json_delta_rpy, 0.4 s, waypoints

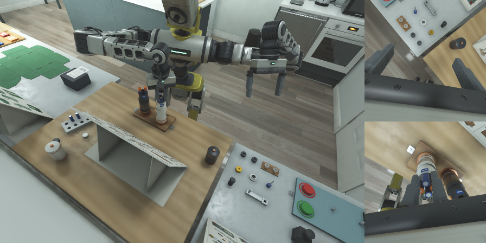R 344 -24 186, 1 0 -100, 46 -89 0, 22. L 337 373 303, 45 16 -88, 34 -94 0, 110. Base. Camera 901 140 704, -65 -7 -75, -19 98 7

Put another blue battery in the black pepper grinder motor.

{"right": {"position": {"x": 16.7, "y": -70.0, "z": 23.8}, "rotation": {"roll": -0.3, "pitch": 0.3, "yaw": -6.4}}, "left": {"position": {"x": -0.3, "y": 0.0, "z": 0.1}}}
